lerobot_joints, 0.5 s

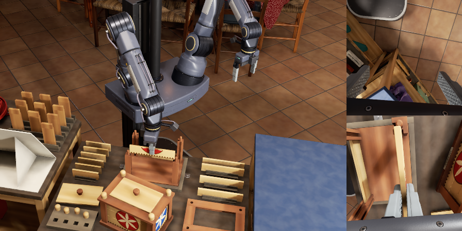R joints 8 20 -12 109 -20 46 133, 401 -343 180, 0 1 -100, 66 -75 0, 7. L joints -6 1 -1 120 -22 63 16, 332 240 282, 0 0 -100, 0 100 0, 110. Torso joints 477. Base. Camera 1396 -1118 1350, -59 52 -62, 63 77 4
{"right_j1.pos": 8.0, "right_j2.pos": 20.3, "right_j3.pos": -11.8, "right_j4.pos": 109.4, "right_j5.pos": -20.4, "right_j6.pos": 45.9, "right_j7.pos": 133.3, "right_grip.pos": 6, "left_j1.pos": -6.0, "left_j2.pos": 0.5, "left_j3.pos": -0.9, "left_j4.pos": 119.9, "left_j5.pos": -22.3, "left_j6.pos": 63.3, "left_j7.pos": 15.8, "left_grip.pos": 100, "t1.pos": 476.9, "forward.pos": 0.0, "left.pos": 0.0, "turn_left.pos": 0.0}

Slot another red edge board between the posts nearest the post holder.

{"right_j1.pos": 8.5, "right_j2.pos": 21.9, "right_j3.pos": -12.1, "right_j4.pos": 110.0, "right_j5.pos": -20.5, "right_j6.pos": 43.5, "right_j7.pos": 133.3, "right_grip.pos": 0, "left_j1.pos": -6.0, "left_j2.pos": 0.6, "left_j3.pos": -0.9, "left_j4.pos": 119.8, "left_j5.pos": -22.3, "left_j6.pos": 63.3, "left_j7.pos": 15.8, "left_grip.pos": 100, "t1.pos": 476.8, "forward.pos": 0.0, "left.pos": 0.0, "turn_left.pos": 0.0}
